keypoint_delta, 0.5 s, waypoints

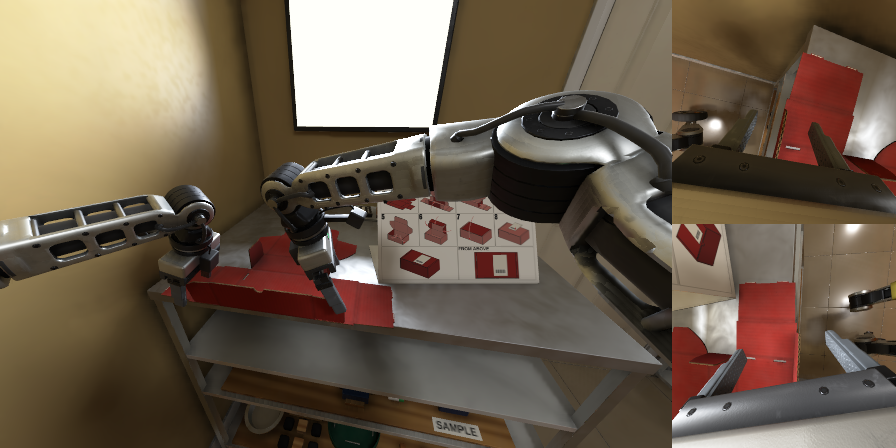R 0 289 347, 34 93 12, 8 10 -99, 110. L -312 335 387, -31 94 14, 14 -10 98, 72. Base. Camera 1255, 0 43 90, 100 0 0

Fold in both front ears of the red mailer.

R498545498507500497492500496 L501500500501500500501501500 B500500500
